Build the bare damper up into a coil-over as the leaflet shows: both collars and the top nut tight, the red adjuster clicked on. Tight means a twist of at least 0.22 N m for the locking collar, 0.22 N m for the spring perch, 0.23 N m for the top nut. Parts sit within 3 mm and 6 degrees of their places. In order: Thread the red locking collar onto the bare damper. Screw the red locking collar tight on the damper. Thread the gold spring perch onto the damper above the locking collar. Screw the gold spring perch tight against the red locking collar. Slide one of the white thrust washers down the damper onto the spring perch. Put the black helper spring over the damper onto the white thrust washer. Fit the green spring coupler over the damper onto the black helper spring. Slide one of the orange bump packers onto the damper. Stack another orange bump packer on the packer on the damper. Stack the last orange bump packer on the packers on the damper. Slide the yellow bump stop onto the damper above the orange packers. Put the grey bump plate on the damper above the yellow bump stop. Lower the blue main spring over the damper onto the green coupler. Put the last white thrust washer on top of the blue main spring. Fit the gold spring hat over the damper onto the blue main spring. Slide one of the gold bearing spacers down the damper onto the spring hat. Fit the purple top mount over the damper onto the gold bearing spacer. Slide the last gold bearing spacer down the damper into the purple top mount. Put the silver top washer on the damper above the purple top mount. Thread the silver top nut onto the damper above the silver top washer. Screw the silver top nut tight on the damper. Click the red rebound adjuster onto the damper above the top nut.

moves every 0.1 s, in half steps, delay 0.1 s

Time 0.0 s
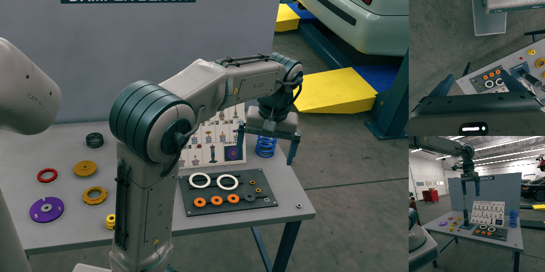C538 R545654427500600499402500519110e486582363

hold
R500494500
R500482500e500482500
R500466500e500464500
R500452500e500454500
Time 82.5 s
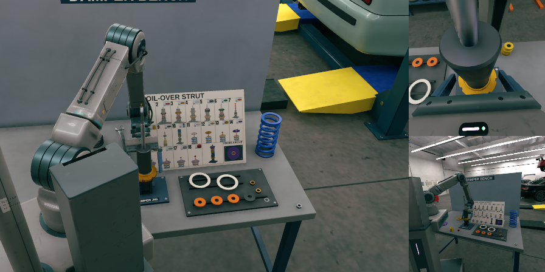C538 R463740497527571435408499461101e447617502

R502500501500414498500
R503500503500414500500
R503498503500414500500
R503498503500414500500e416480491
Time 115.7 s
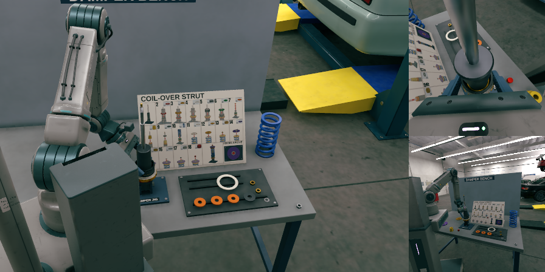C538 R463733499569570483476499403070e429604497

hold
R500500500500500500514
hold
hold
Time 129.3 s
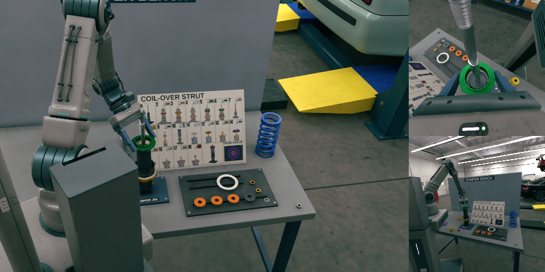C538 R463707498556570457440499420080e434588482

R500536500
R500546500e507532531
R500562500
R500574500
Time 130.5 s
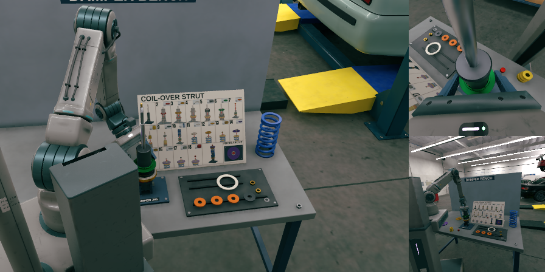C538 R463731498557570457440500420080e434605497

R500500500500500500516
hold
hold
hold
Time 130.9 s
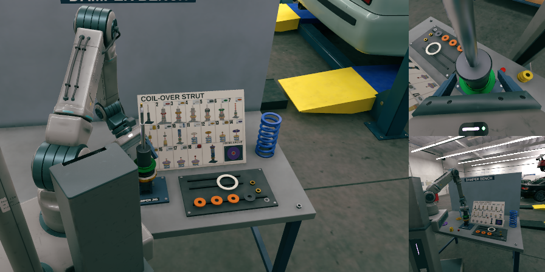C538 R463731498557570457440500420096e434605497

R498496500
R486480510
R474458521500502502500
R469438534500508502500
R475428543503520503500
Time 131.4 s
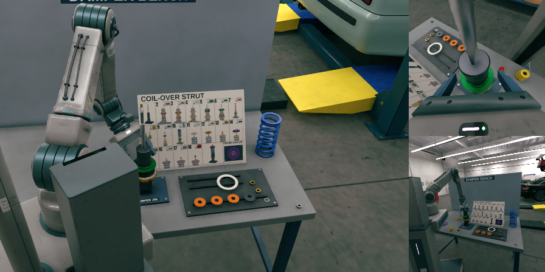C538 R460725501556571456439499421096e433600494

R498436544505534505500e535476475
R526448541508548508500
R546462536508554508500
R555470532510556506460
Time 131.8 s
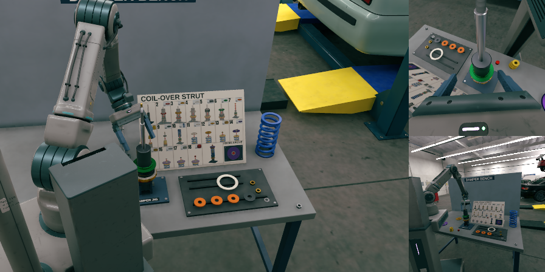C538 R461712510539575447420500440096e442596489

R563480522507554504500
R574490515507550504500
R585504504507544502500
R591518493504540501500
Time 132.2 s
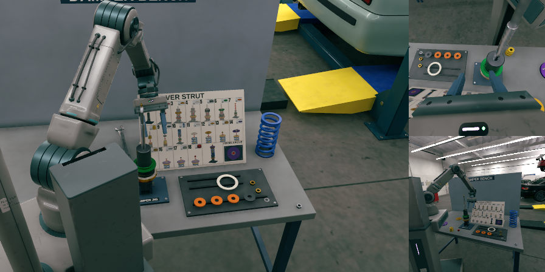C538 R473709514518578441405499470056e451599488

R591532478500536500500
R589544468498536499500
R581554460496538499500
R569560455494540499500
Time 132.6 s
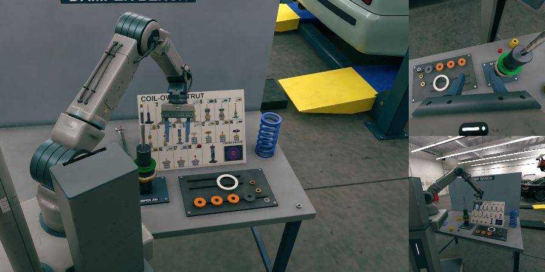C538 R494716509499579438400500501056e468609489

R560564449494540501500e570560493
R552568444492540502500e569562489
R546572442492540502500e567568488
R538574444490540502500
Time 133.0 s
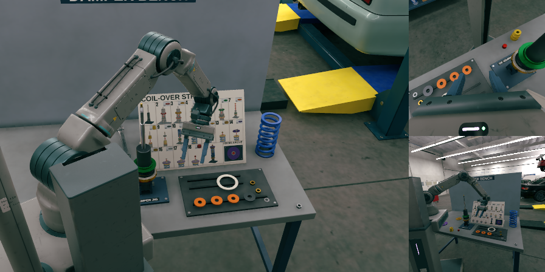C538 R504728500482576437404499527056e479619488

R532576443491536504500
R526576446493532504500
R513568460496522501500
R503554477498510500500
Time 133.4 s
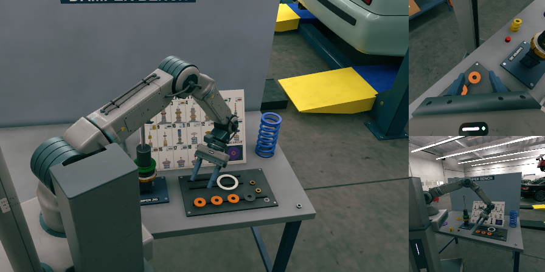C538 R512746487462570440416500554056e492637484

R498532490
hold
R500500500
hold
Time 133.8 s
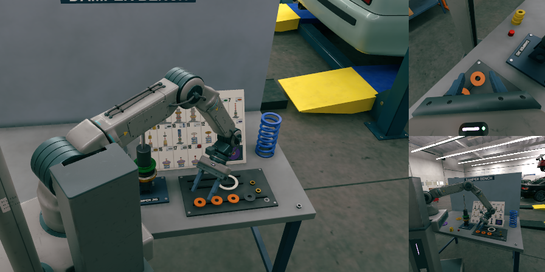C538 R511751485460570440417500555056e493640484

hold
hold
R497516495
R493532489
